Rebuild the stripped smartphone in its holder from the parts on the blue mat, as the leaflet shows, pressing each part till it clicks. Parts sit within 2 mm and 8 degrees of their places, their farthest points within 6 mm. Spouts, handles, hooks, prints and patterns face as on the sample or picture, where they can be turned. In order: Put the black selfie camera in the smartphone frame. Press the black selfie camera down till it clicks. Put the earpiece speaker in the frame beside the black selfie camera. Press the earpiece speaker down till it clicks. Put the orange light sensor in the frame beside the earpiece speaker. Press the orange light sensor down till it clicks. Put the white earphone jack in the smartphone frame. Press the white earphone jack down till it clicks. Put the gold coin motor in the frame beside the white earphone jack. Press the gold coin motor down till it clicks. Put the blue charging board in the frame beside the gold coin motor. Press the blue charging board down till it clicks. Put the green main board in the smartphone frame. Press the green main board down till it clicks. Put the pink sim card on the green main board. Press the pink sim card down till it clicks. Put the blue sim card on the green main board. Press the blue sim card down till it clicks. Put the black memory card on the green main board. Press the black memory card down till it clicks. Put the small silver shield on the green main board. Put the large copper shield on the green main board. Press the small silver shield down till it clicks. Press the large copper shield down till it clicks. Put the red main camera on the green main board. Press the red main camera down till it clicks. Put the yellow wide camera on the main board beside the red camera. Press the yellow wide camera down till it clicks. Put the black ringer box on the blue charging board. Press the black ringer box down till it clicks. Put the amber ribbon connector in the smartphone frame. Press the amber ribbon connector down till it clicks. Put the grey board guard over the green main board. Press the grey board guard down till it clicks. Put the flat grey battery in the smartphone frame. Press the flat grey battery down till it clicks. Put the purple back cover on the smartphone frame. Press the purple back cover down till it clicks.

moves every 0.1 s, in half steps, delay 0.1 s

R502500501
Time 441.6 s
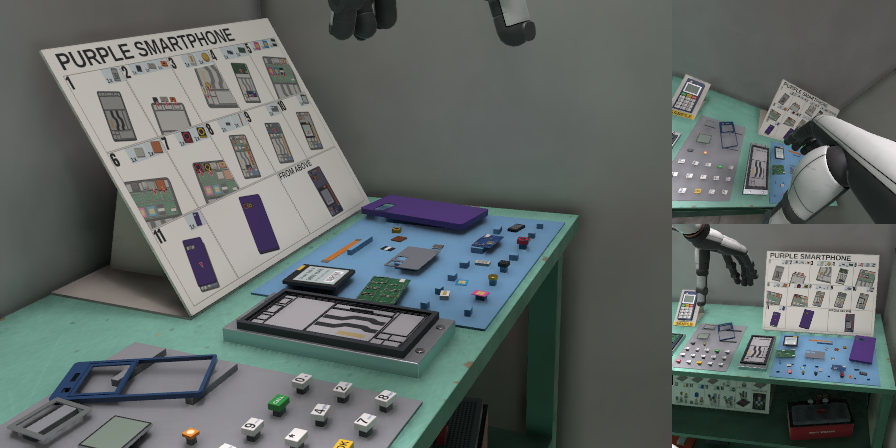C518 R515510400500600500437500577136t521485675i530648677m506649678r482650673l460647646e622434316

B501496504
B504486516
B509473531
B513461544
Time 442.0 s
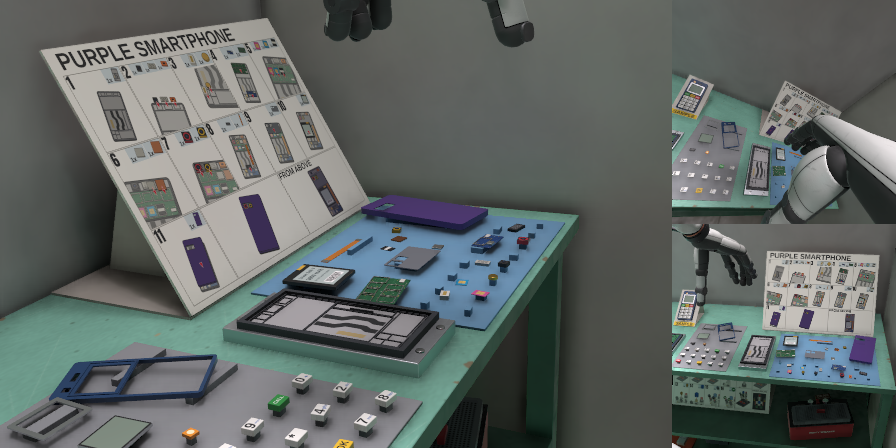C518 R514510400500600500434500575136t521485675i530648677m506649678r482650673l460647646e623434318

B516451554
B518446561
R500498500 B520443565
B519445562
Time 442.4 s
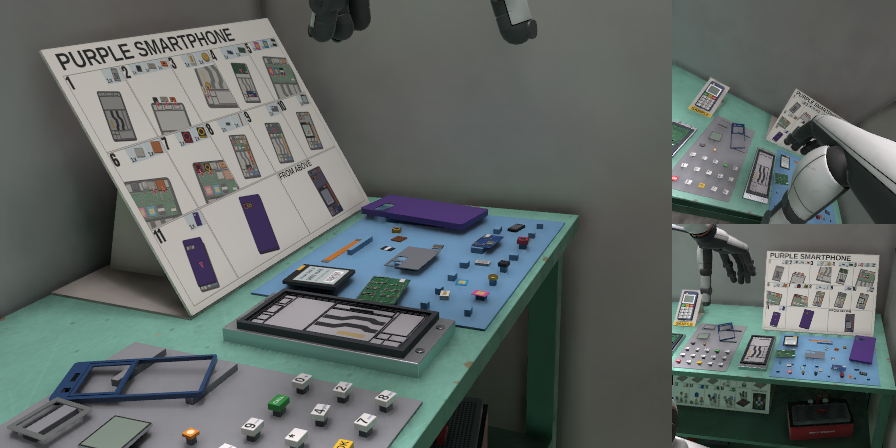C518 R513510401500600500422500563136t521485675i530648677m506649678r482650673l460647646e634434337

B518450558
B515458549
B510469536
B506480523
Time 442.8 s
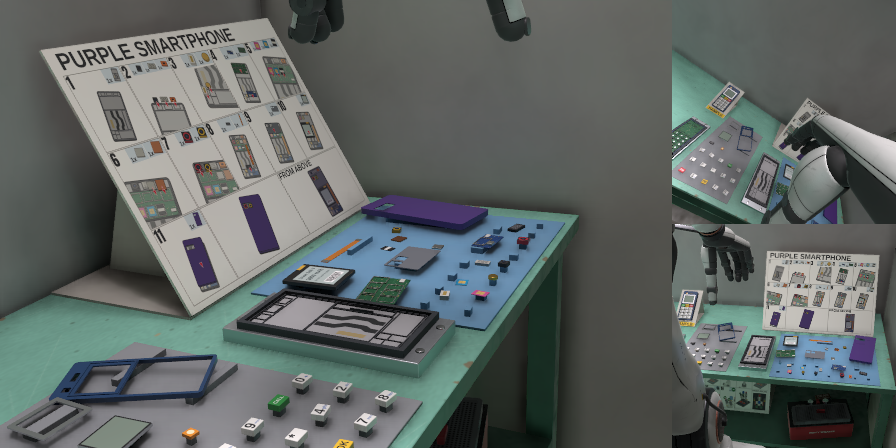C518 R511510402500600500412500548136t521485675i530648677m506649678r482650673l460647646e641434363

hold
hold
hold
hold
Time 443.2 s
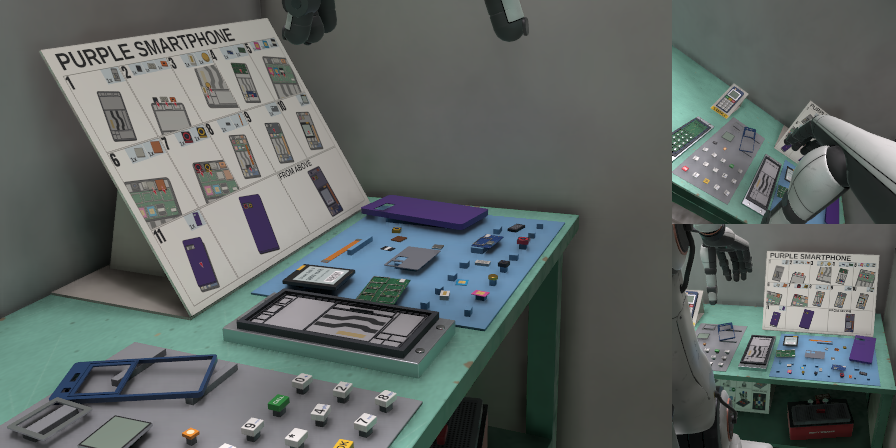C518 R510510401500600500412500547136t521485675i530648677m506649678r482650673l460647646e642434365

hold
hold
Ri498500500m500486500r500495501
Ri495500500m500451489r500467498l502482507
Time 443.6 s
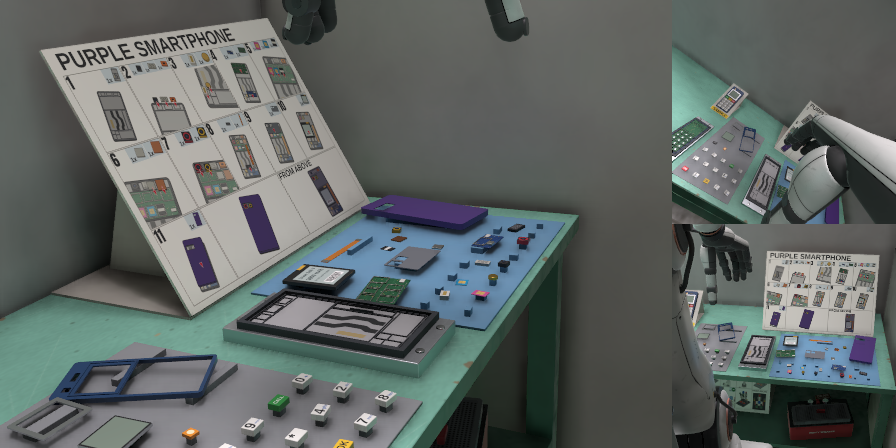C518 R511510402500600500412500547136t521485675i530648677m506649678r482650673l460647646e642434365

Ri493500499m502422457r502419471l506440504
Ri494500499m503432436r503417436l510412472
Rm503464447r503448427l508431436
Rm501491474r501486451l503469440
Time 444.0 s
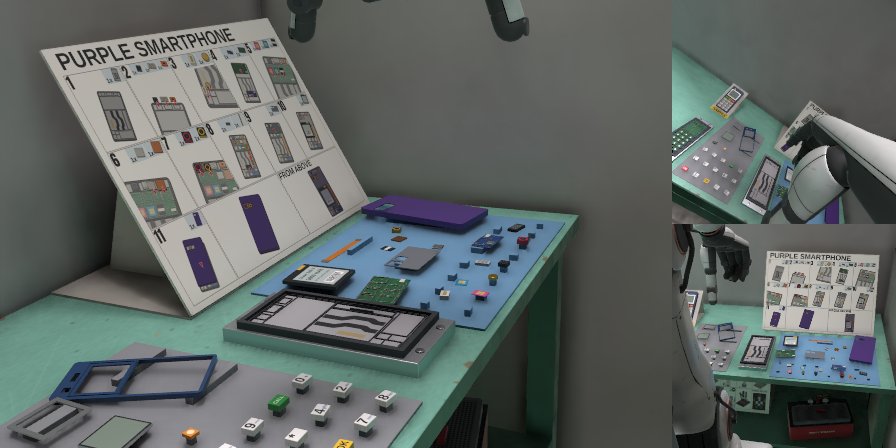C518 R511510402500600500412500547100t521484675i522648676m508563618r485557613l469557620e642434365

Rm500497490r501499482l501497469
Rm500500493r500501496l500502490
Rr500500498l500502495
Rl500501496
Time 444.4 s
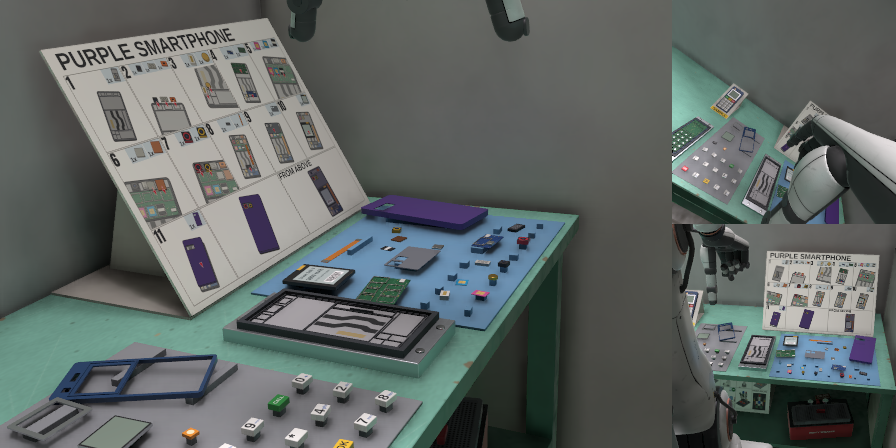C518 R511510402500600500412500547099t521484675i522648676m508561607r486557595l469555587e642434365

Rt500502501i500491502r500500499
R508500509t500507501i500485502
R517500520t500512501i500482501l501500500
R530500537499500501500t500514501i500486500
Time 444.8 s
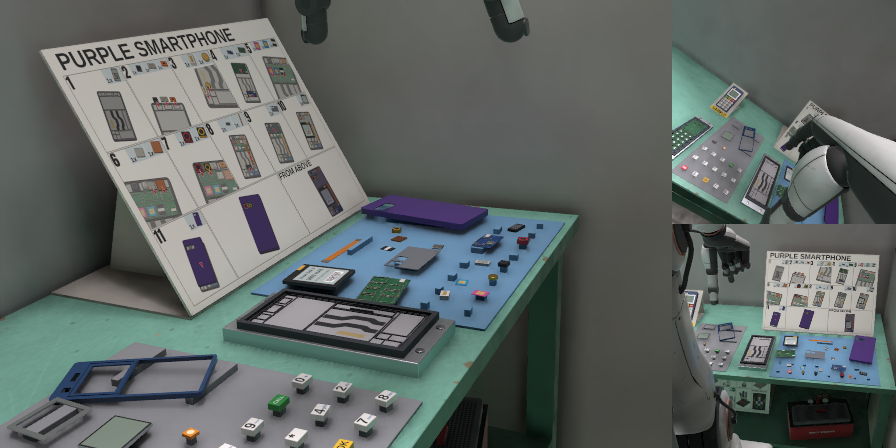C518 R512510403500600500412500547090t521488676i522636678m508562606r486557594l469555585e642434365

R544502555497498503500i500488500
R556502568494498503500i500487501
R562504576494500503500t499502498i499486499
R562504576497500503500t499508499i499488493
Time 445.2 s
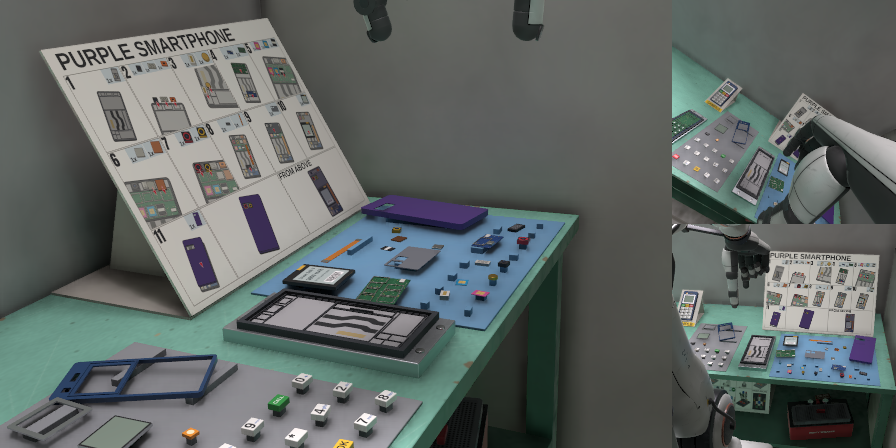C518 R523511417497600496411499546067t521501677i522616678m508562606r486557594l470555585e646435358

R565506579497498503500t500511500i500489485
R563504578496498501500t500512500i502489480
R563504578496498501500t500512500i501497491
R563506578496498501500t500511497i501497493
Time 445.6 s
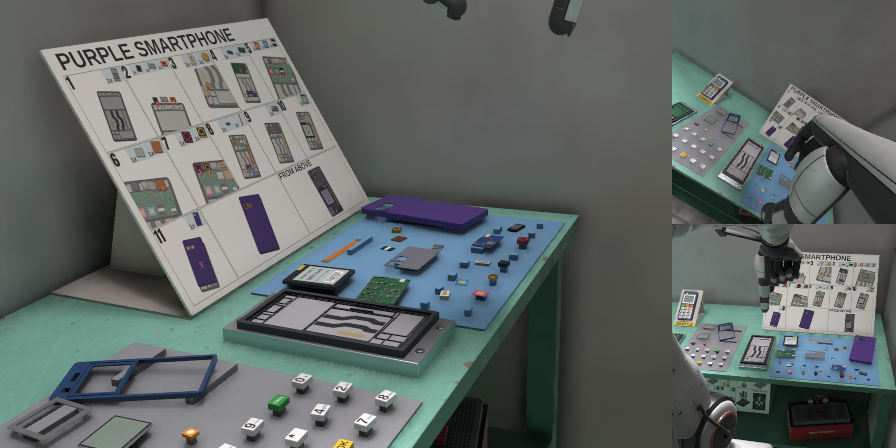C518 R535512432495600493411499545048t521513677i523602660m508562606r486557594l470555585e643435353

R563506578496498501500t500510492
R562506579496498501500t501511484
R562506576496498501500t502510481
R562506576496498501500t500503490
